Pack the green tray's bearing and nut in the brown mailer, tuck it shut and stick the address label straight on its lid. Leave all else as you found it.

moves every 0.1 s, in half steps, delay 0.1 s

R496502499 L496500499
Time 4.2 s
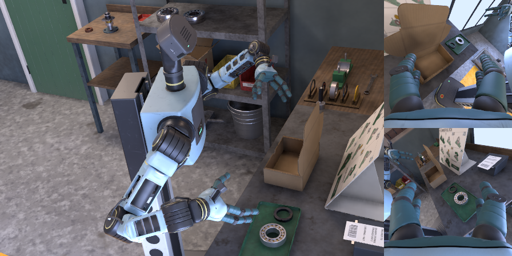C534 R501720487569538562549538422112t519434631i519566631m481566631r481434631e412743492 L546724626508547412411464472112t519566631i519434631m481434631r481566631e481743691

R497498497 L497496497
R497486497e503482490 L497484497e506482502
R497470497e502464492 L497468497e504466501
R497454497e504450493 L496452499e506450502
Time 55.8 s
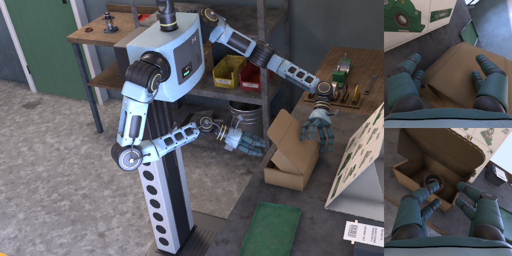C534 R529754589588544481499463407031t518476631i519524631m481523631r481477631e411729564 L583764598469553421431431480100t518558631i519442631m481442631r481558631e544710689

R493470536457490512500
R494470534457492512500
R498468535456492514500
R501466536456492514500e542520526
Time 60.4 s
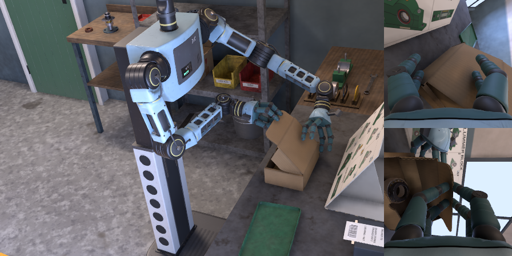C534 R548740610588508452507400496000t518496629i519509631m481509631r481496629e447736581 L583764598469553421436427476100t518558631i519442631m481441631r481558631e544710689

R491538503488500477500 Lm500501501
R496542501 L496500501501498503500
R501546496496500492500i500469479m500468479r500523485 L496500501
R511544493 L496500501501498503500m500504501
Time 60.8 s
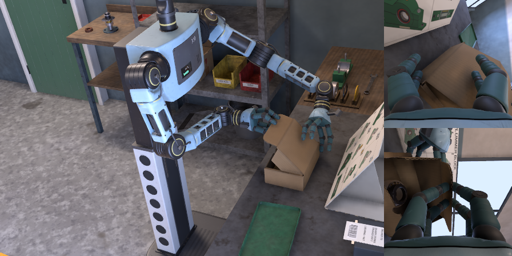C534 R546745611588494453495400503000t518496629i519509631m481509631r481496629e447736581 L583764598469553421436427476100t518558631i519442631m481438630r481558631e544710689

R518542489 Lm500506502
R519532487i500472482m500470481
R514524490 Lm500507502
Rt500519489i500474484m500473483r500527482
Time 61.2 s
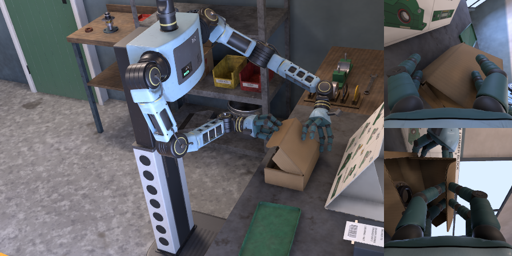C534 R549751610588492452493400504000t518494631i519507629m481507629r481494631e449736582 L583764598469553421436427476100t518558631i519442631m481439631r481558631e544710689

Lm500507501
R503504497
Lm500507501
Rt500520488i500475485m500474484r500528481 Lm500507501
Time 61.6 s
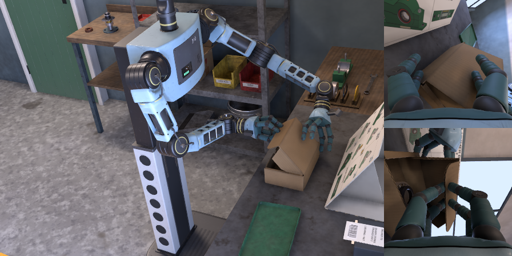C534 R549752609588492452493400504000t518494631i519506629m481506629r481493631e450736582 L583764598469553421436427476100t518558631i519442631m481440631r481558631e544710689

hold
Lm500507502
R499502497503500503500t500511495i500487494m500486494r500515492 Lm500508502
R498506499504500508500t500500501i500499500m500499500r500499500
R496512501508500513500t500498500i500502500m500502500r500498500 L494500500500500500500
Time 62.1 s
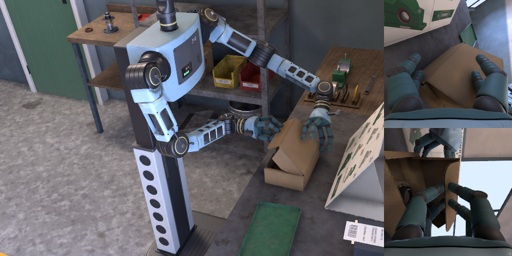C534 R549753609588493452494400503000t518492632i519507629m481507629r481492631e450736582 L583764598469553421437427476100t518558631i519442631m481441631r481558631e544710689

R491518503512500521500t500496499i500504500m500504500r500497499 L494502500499500497500
R488520505515500526500t500489498i500511500m500511500r500490499e486502498 L494502500499502496500
R488522505516500530500t500488499i500513501m500513501r500489499 L494500500499502496500
R489520503517500533500t500492500i500513501m500512501r500492500 L492500500497504495500
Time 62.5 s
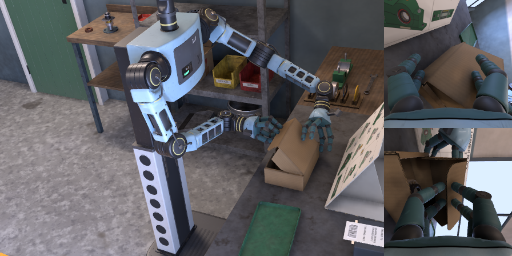C534 R548756610588509452508400496019t518482631i519518630m481518630r481484631e447736582 L583764599469553421434428477100t518558631i519442631m481444631r481558631e544710689

R493520502520500536500t500498500i500510501m500509500r500497500 L492500500497504495500
R496518501522500538500i500507501m500505500 L491500501497504495500m500504501
R498516499522500538500t500501500i500504501m500502500 L491502501498504493500m500503501
R499516497521500540500i500501501m500499500 L491502503498504493500r500501500
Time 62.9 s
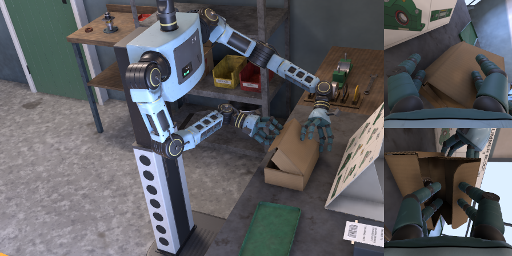C534 R547760611584529454526404486031t518480631i519527631m481527631r481481631e445737583 L582764599469553421432429480100t518558631i519442631m481445632r481558631e544711689

R501514496521500540500m500497500 L491502503497506491500m500502501
R501516496521500540500i500498500m500496500 L488502505495508490500
R501518498522500538500i500497500m500494500 L488504505493508487500m500501501
R498520499520500536500i500497500m500494500 L486504506493512483500
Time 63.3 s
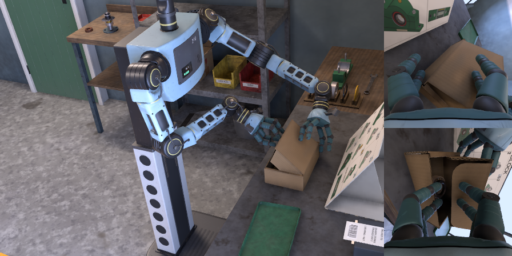C534 R547763611573555460549417474030t518481631i519527631m481524631r481481631e445737587 L581765599469553421427433484100t518558631i519442631m481444632r481558631e544711691

R496524501517500533500i500497501 L483506507492514479500m500501500
R496528501513500525500i500498501e517498507 L482506509491516476500
R494530500509500518500 L482508511489518474500m500501500
R494526500 L484508512491516476500e497502516
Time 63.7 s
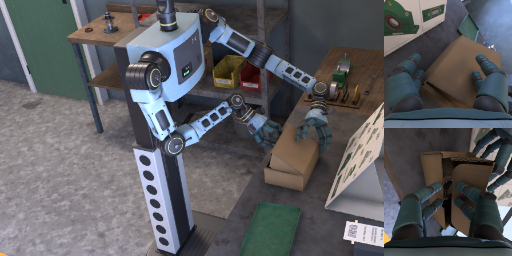C534 R546767611564568466560427468024t518481631i519521630m481520631r481481631e447737588 L580765600469553421419442492100t518558631i519442631m481443631r481558631e543712693

R494520500i500503502 L486508510493514481500
L487506507496510486500m500501500r500499500
R498504499i500506502m500501501
Ri500507502 Lm500501500
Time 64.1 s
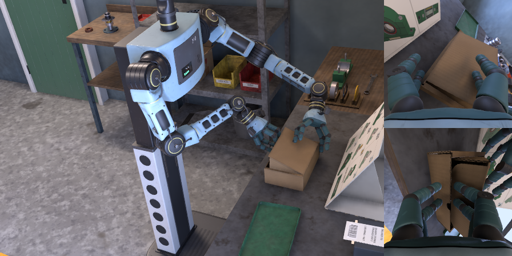C534 R545771611562571467563429467021t518481631i519518631m481518630r481481631e447737588 L578766601469553421414450500100t518558631i519442631m481443631r481558631e543713695

Ri500509502m500502501 L494504505m500501500
Ri500510502 Lm500501500
hold
R498498499t500494500i500518501m500509501r500494500
R491496503497502495500t500489500i500525500m500516500r500489500 L494504505499502497500
